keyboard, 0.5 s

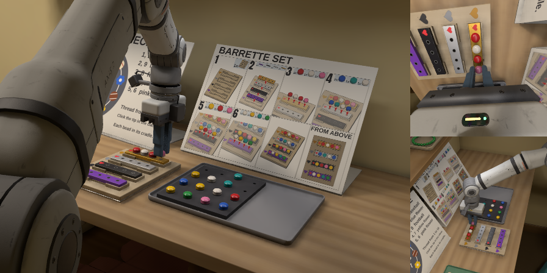R -71 368 1010, -1 100 0, 49 1 87, 16. Camera 419, 2 31 95, 100 -8 0

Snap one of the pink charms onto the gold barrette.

> f19 x16
